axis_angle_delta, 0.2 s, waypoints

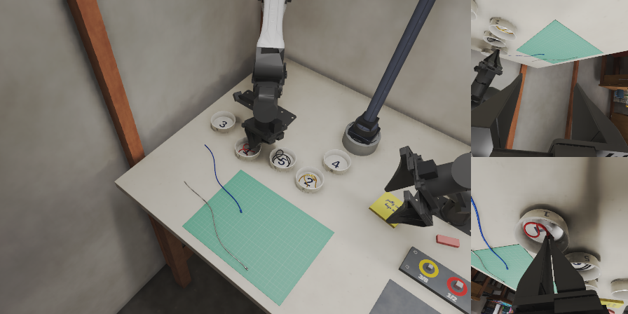R 226 -225 25, 24 17 -96, -96 18 -21, 4. L 258 170 159, 37 -68 -63, 88 48 1, 75. Camera 777 185 831, -47 -40 -78, -65 76 -1

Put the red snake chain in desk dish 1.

right position: 0.1 0.1 0.0; rotation: 0.56 -0.83 0.00 0.3; gripper: 0.0
